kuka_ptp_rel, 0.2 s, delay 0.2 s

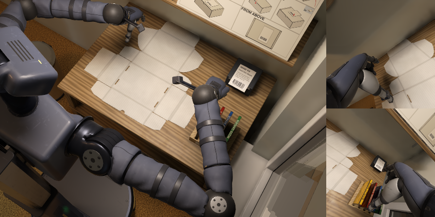R joints -39 92 41 127 67 -62 44, 459 -364 1078, 0 0 -100, 100 0 0, 72, tips 15 -12 123, 15 105 124, 6 43 74, -10 40 66, -21 39 60. L joints 74 23 -81 92 41 -80 70, 609 38 996, 0 0 -100, -100 0 0, 72, tips 15 12 123, 15 -105 124, 6 -44 74, -10 -40 66, -21 -39 60. Torso joints 760. Base. Camera -125 -498 2228, 37 19 -91, 52 -85 3

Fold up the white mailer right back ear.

R: PTP_REL {A1 -0.15, A2 -1.36, A3 -0.47, A4 -1.13, A5 0.52, A6 0.66, A7 -2.63}
R: GRIP(71.8)
L: GRIP(71.4)
